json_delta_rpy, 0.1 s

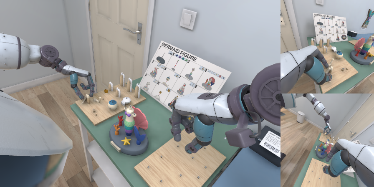R 517 -59 273, 0 0 -100, 19 98 0, 7, tips 21 39 153, 24 78 155, 9 54 93. L 535 503 56, -11 -59 -80, -98 19 -1, 13, tips 21 -34 153, 23 -81 155, 8 -55 93. Camera 239 -167 609, 57 56 -60, 74 -67 8

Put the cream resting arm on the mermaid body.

{"right": {"grip": 0.05}, "left": {"grip": 0.05, "thumb": {"thumb_x": -0.1, "thumb_y": -3.4, "thumb_z": 0.0}, "index": {"index_x": 0.1, "index_y": 2.7, "index_z": 0.0}}}
